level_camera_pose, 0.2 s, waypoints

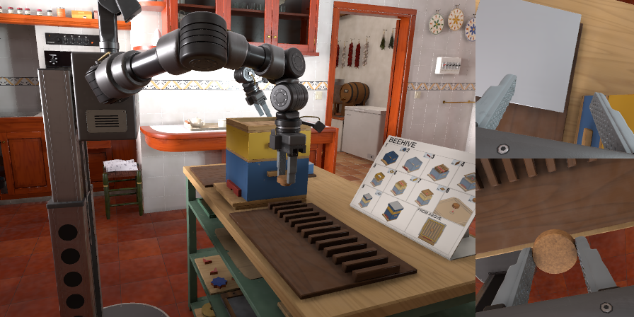R 133 256 886, 1 100 0, 34 0 -94, 44. L 129 168 1598, 48 85 20, 34 3 -94, 80. Base. Camera 470, 0 23 97, 100 -1 0
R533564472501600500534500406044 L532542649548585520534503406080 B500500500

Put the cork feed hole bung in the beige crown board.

R532552495500600500534500406035 L533565663543589516534500406080 B500500499
